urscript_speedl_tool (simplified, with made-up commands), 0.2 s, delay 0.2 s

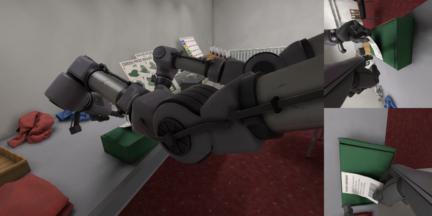R -100 263 598, -80 35 -49, 47 87 -14, 0, tips 15 41 124, 21 52 125, 5 49 125, -12 43 56, -28 40 50. L -265 235 586, -59 54 60, -78 -20 -59, 0, tips 31 -82 89, 30 -143 97, 5 -40 64, -11 -38 59, -27 -36 54. Base. Camera 1150, -4 36 93, 99 11 0

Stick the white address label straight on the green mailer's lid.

right: speedl(in_tool([0.000, 0.000, 0.000, 0.00, 0.00, 0.00]), a=5)
right: rq_move(255)
right: set_thumb([0.000, 0.000, 0.000])
right: set_index([0.000, 0.000, 0.000])
right: set_middle([0.000, 0.000, 0.000])
right: set_ring([0.000, 0.000, 0.000])
right: set_little([0.000, 0.000, 0.000])
left: speedl(in_tool([0.047, -0.026, 0.027, 0.00, 0.00, 0.00]), a=5)
left: rq_move(255)
left: set_thumb([0.000, 0.000, 0.000])
left: set_index([0.000, 0.000, 0.000])
left: set_middle([0.000, 0.000, 0.000])
left: set_ring([0.000, 0.000, 0.000])
left: set_little([0.000, 0.000, 0.000])
set_base([0.000, 0.000, 0.00])
